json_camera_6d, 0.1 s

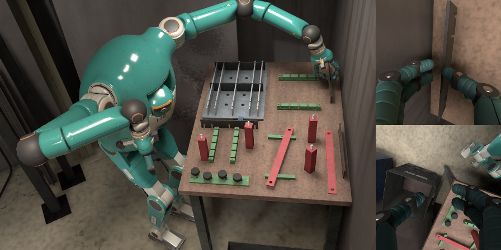R -118 127 1349, 14 71 69, -22 -66 72, 39, tips 0 -29 146, 12 27 147, -12 27 147. L 614 -210 1805, 52 65 55, -84 26 48, 12, tips 0 15 145, 12 -14 146, -12 -15 146. Base. Camera 1267, -14 -71 -69
{"right": {"position": [-0.118, 0.127, 1.349], "rotation": [-0.965, 0.254, -0.059, -0.217, -0.658, 0.721], "gripper": 0.039, "thumb": [0.000, -0.029, 0.146], "index": [0.012, 0.027, 0.147], "middle": [-0.012, 0.027, 0.147]}, "left": {"position": [0.614, -0.210, 1.805], "rotation": [-0.174, 0.711, -0.682, -0.837, 0.258, 0.482], "gripper": 0.012, "thumb": [0.000, 0.015, 0.145], "index": [0.012, -0.014, 0.146], "middle": [-0.012, -0.015, 0.146]}, "base": [0.000, 0.000, 0.000]}

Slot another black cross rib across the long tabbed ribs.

{"right": {"position": [-0.118, 0.127, 1.349], "rotation": [-0.965, 0.254, -0.059, -0.217, -0.658, 0.721], "gripper": 0.039, "thumb": [0.000, -0.029, 0.146], "index": [0.012, 0.028, 0.147], "middle": [-0.012, 0.028, 0.147]}, "left": {"position": [0.614, -0.209, 1.806], "rotation": [-0.173, 0.710, -0.682, -0.837, 0.259, 0.482], "gripper": 0.013, "thumb": [0.000, 0.015, 0.145], "index": [0.012, -0.014, 0.146], "middle": [-0.012, -0.015, 0.146]}, "base": [0.000, 0.000, 0.000]}
